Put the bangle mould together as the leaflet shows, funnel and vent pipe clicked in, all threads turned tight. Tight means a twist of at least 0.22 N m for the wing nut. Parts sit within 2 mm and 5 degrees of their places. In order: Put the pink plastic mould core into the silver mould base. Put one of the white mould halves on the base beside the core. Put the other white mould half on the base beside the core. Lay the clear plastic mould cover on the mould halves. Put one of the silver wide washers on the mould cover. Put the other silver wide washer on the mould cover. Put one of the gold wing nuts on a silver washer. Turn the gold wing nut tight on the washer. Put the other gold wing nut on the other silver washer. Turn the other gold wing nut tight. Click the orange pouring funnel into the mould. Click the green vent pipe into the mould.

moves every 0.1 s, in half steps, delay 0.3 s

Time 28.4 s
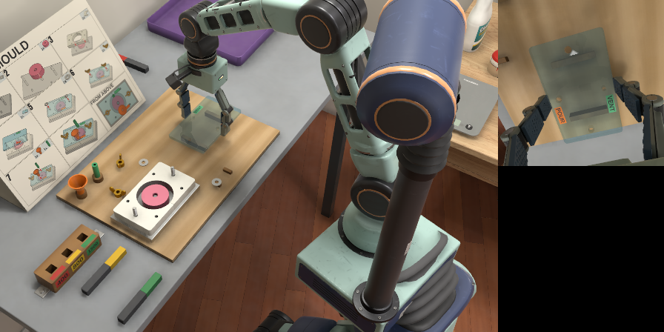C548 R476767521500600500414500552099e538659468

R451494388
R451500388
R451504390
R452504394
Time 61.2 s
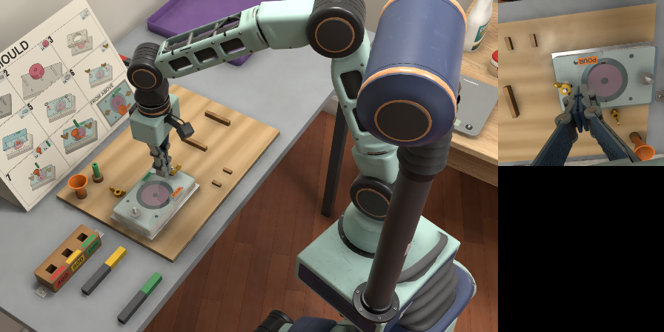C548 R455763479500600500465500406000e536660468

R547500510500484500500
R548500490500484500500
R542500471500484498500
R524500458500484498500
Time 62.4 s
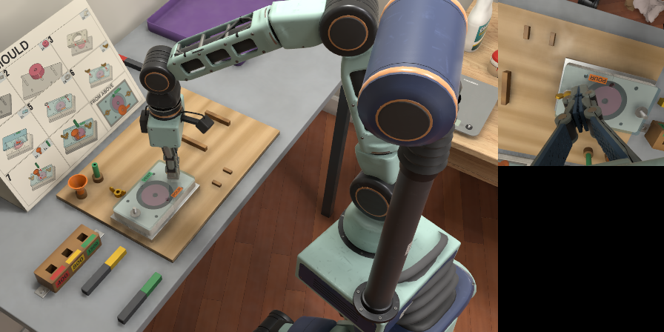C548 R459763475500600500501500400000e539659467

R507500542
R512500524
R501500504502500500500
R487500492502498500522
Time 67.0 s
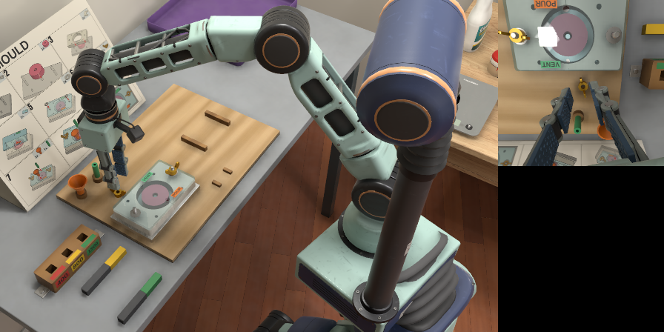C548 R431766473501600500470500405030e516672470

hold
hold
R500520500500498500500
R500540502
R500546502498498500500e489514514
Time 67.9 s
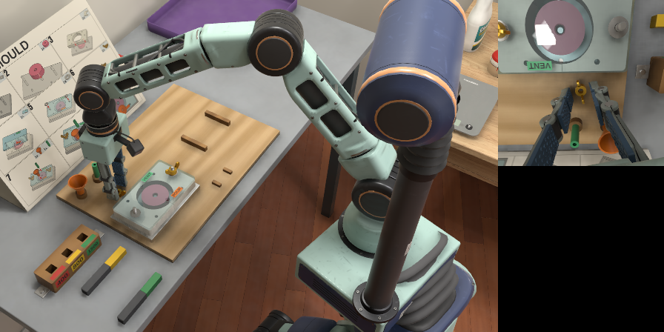C548 R431775473500600500471500404030e514674472

R500500500500500500477
hold
hold
hold
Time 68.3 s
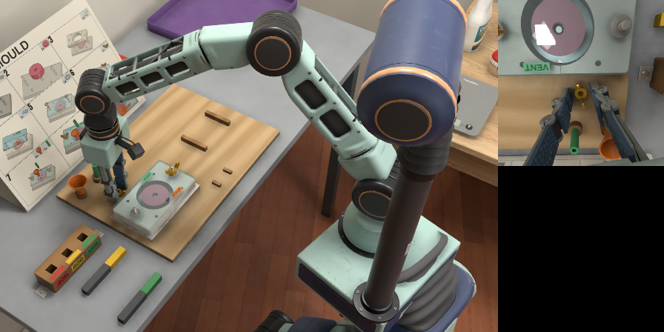C548 R431776473500600500471500404030e513675472

hold
hold
hold
hold
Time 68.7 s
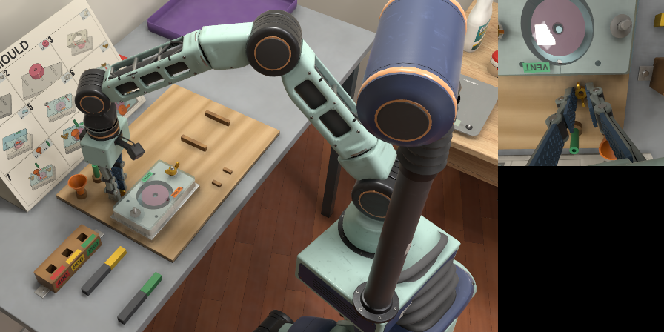C548 R431776473500600500471500404017e513675472

R500476500
R503452496500498500500
R511426484500492500500
R522416467500488500500
R539440442500486500500
R550476426500486498500
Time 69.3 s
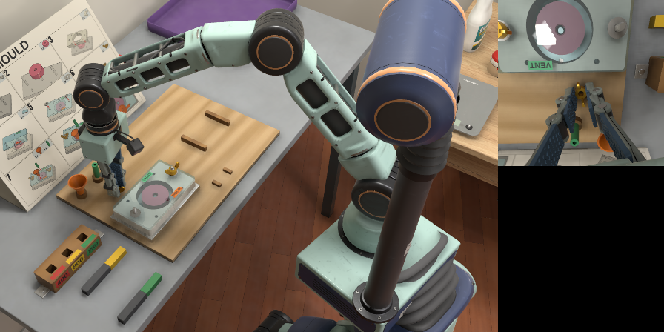C548 R431769472500600500472500404017e517672471

R545498431500488498500
R531504451
R520506469498498498500
R512502480
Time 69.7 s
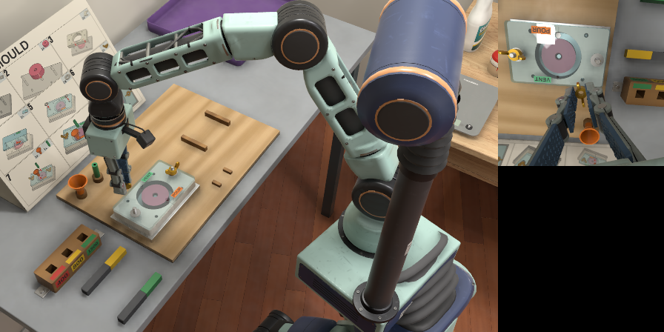C548 R440759459500600500482500402017e526664464

R506502489500498500500
R503500494
R502500498
hold
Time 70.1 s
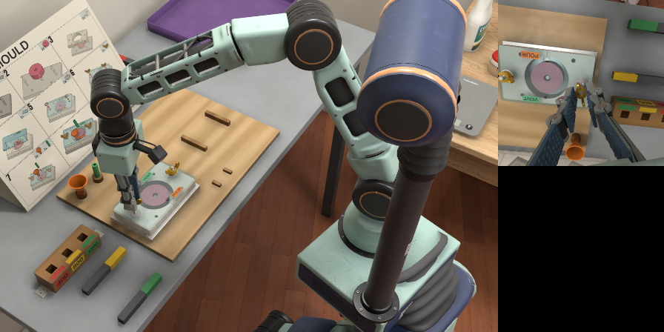C548 R444759453500600500484500401017e527663463

hold
hold
R498502500
R498506502
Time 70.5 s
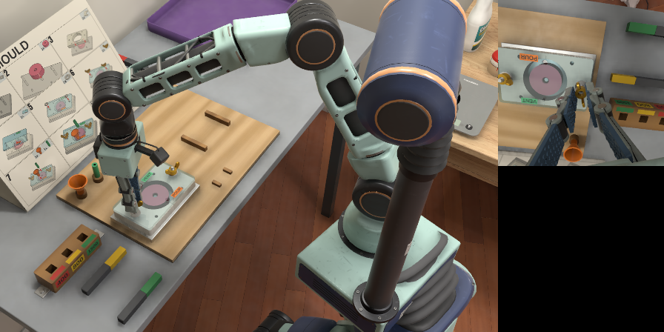C548 R444759453500600500485500401017e528663463

R498510502
R500510500
R500510500
R502512500
R500512500
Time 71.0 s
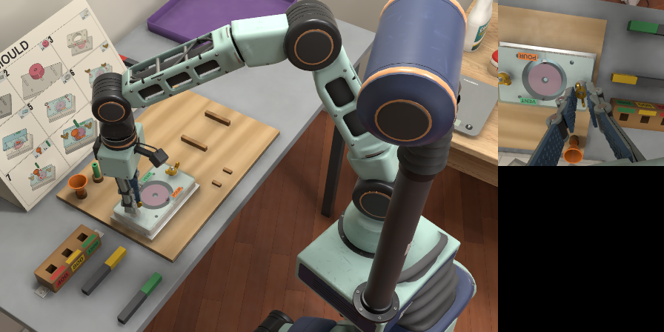C548 R444761453500600500485500401017e527663463

R500510500
hold
hold
hold
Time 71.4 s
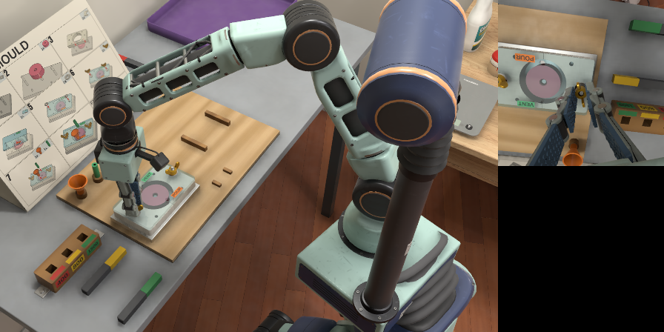C548 R444764453500600500485500401017e526664463

R500500500500546500500
R500500500500592500500
R500500500500608500500
R500500500500612500500
R500500500500612500500
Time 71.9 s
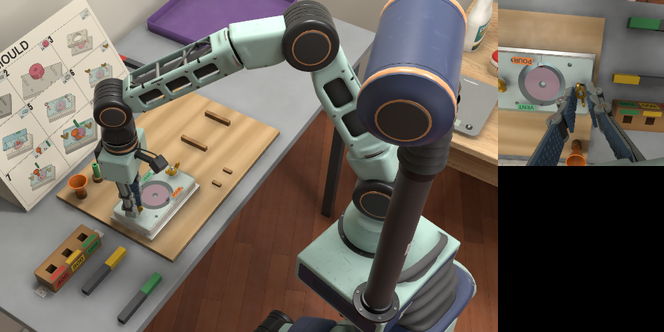C548 R444764453500600500462500407017e526663461

R500500500500604500512
R500500500500564500500
R500500500500522500500
hold
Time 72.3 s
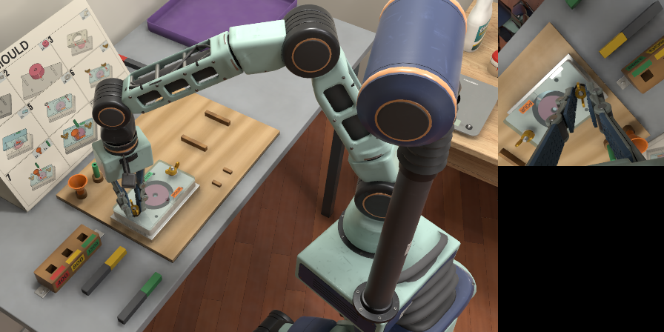C548 R444764453500600500406500466017e526663457

R499498504
R496492520
R494486535500500500497
R493490539
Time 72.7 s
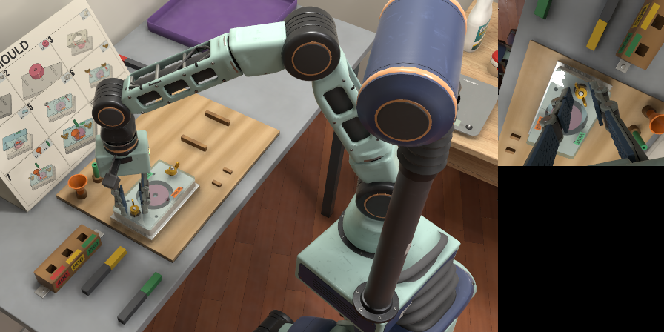C548 R444764453500600500401500484029e526663457

R494498531500500500473
R496500520
hold
hold
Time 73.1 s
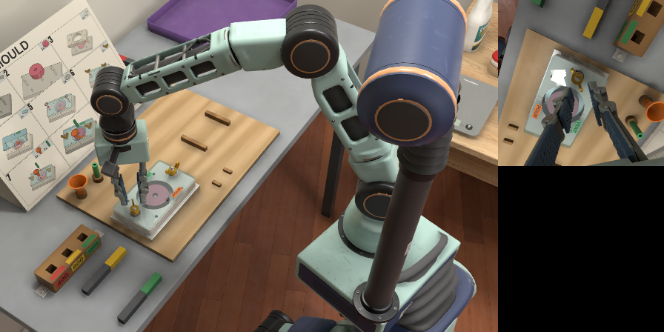C548 R443762460500600500401500484024e526663459

R504502499
R521502496500494500500
R539500487500486500500
R539498462500484500500
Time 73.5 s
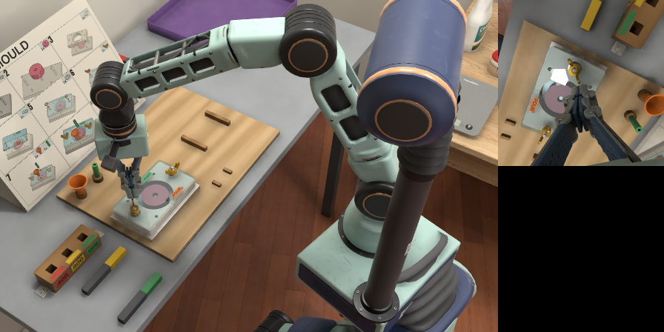C548 R442762461500600500401500484000e526663459

R528498434500482500500
R497498424498482502500
R474498442498484500500
R463500469498484500500
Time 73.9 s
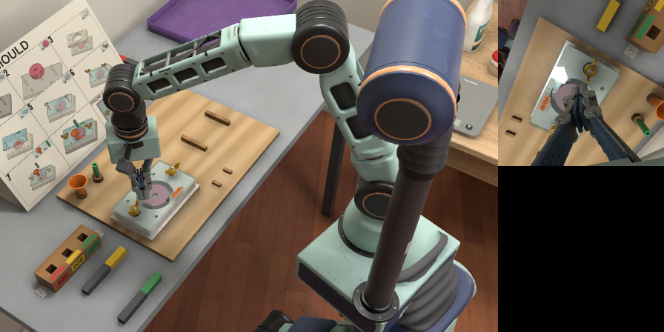C548 R449762460500600501403501477000e531661458

R452500483500484500500
R449500499498482502500
R459504525500482500500
R478500545500484502500
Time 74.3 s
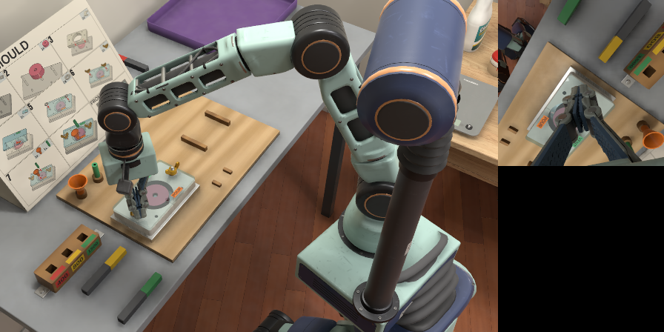C548 R445762447500600500407500463000e526663456

R495500550500484502500
R518500546500484502500
R534500535500484500500
R548500517500484498500
